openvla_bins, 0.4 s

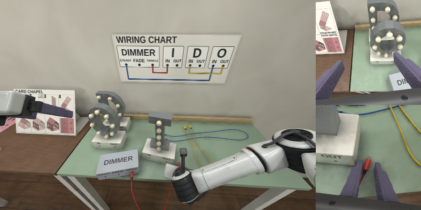R 108 311 559, 12 32 94, 96 19 -19, 26. L -367 33 379, -4 24 97, 100 -3 4, 111. Base. Head 2 34. Camera 589, 0 -83 -56

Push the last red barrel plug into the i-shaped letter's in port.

128 129 129 128 128 128 0 128 128 128 128 128 128 221 128 128 128 128 128
